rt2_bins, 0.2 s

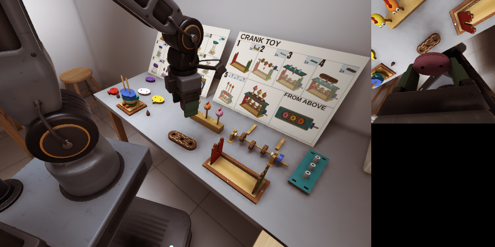R 279 -185 924, -1 -1 -100, -74 -68 1, 69. Base. Camera -122 -317 1227, 71 23 -67, 29 -96 -2

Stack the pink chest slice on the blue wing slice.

0 145 163 129 128 128 141 76 128 128 128
